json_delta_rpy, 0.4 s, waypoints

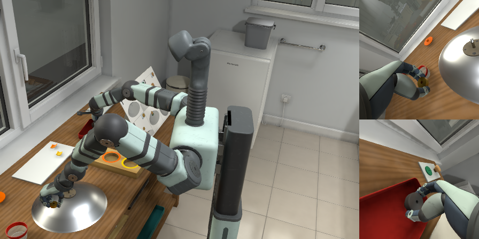R 584 -537 35, -1 0 -100, 22 -98 0, 39, tips 12 10 104, 20 63 105, 5 62 105, -9 36 47. L 518 197 157, -1 1 -100, -100 3 1, 20, tips 13 -21 104, 21 -53 105, 6 -55 105, -9 -36 47. Base. Camera 42 1144 1131, 5 -86 -51, -99 -10 7

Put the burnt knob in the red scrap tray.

{"right": {"position": {"x": -0.3, "y": 0.0, "z": -7.4}, "rotation": {"roll": -0.1, "pitch": -0.1, "yaw": 0.0}, "grip": 0.30, "thumb": {"thumb_x": 1.0, "thumb_y": 11.8, "thumb_z": -1.1}, "index": {"index_x": -0.3, "index_y": -5.9, "index_z": -0.9}, "middle": {"middle_x": 0.0, "middle_y": -4.3, "middle_z": -1.2}, "ring": {"ring_x": 0.0, "ring_y": -0.8, "ring_z": 0.5}}, "left": {"position": {"x": 0.0, "y": -0.1, "z": 0.2}, "rotation": {"roll": -0.1, "pitch": 0.0, "yaw": 0.0}, "grip": 0.07, "thumb": {"thumb_x": 1.9, "thumb_y": -10.6, "thumb_z": -3.1}, "index": {"index_x": -1.8, "index_y": 6.1, "index_z": -1.7}, "middle": {"middle_x": -0.4, "middle_y": 4.4, "middle_z": -1.6}, "ring": {"ring_x": 0.0, "ring_y": -0.1, "ring_z": 0.0}}}
